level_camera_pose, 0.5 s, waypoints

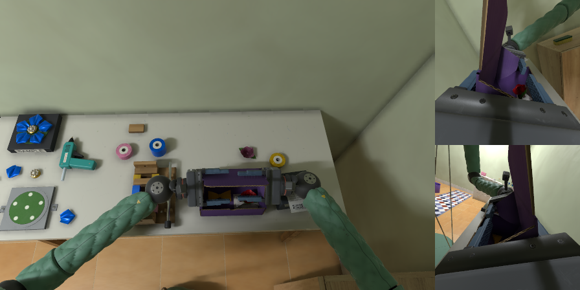R 96 860 313, -100 -1 -2, -1 -57 82, 69. L 45 861 312, 100 -1 5, 5 57 -82, 86. Base. Camera 1786, 2 88 47, 100 -2 0
R524715328400499498499443582069 L511715328600499505505557418086 B500500500

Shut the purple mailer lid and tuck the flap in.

R524715328400499498499444583066 L502713326600501506504555417088
